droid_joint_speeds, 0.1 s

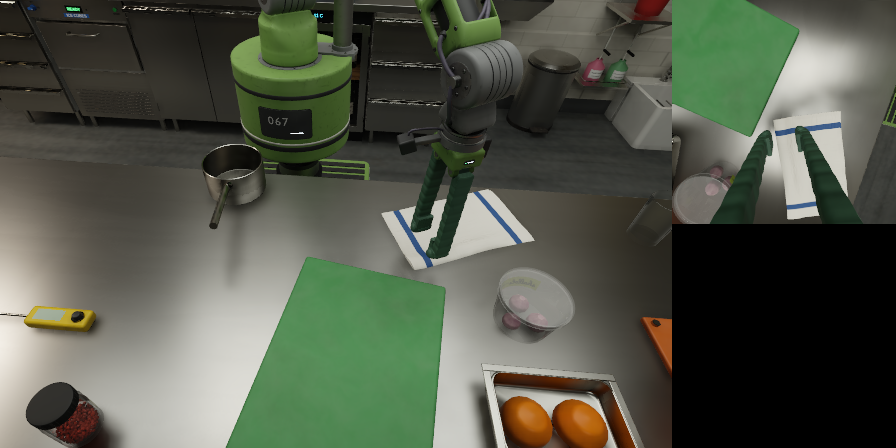R joints -33 48 82 1 52 -80, 608 354 79, -3 -1 -100, -92 -39 3, 46. Torso joints 98. Camera 1120 204 611, -70 -4 -71, -8 100 2

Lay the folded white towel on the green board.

[-0.01, 0.06, 0.00, 0.00, -0.06, 0.01, 0.67, 0.000]
